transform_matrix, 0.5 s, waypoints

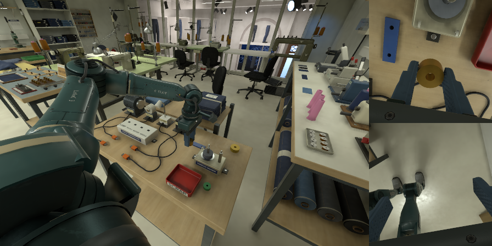R 379 -332 181, 0 0 -100, 0 -100 0, 110. L 450 349 88, -1 1 -100, -98 -18 1, 33. Base. Head 42 35. Camera 95 59 501, 61 55 -57, 67 -74 0
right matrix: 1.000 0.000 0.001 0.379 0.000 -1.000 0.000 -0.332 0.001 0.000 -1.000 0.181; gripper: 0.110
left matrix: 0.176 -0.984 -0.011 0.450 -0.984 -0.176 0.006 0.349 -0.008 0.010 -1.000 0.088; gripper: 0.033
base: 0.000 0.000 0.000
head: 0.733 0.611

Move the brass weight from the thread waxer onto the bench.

right matrix: 1.000 0.000 0.000 0.378 0.000 -1.000 0.000 -0.332 0.000 0.000 -1.000 0.181
left matrix: 0.177 -0.984 -0.009 0.446 -0.984 -0.177 0.007 0.369 -0.009 0.008 -1.000 0.022; gripper: 0.000
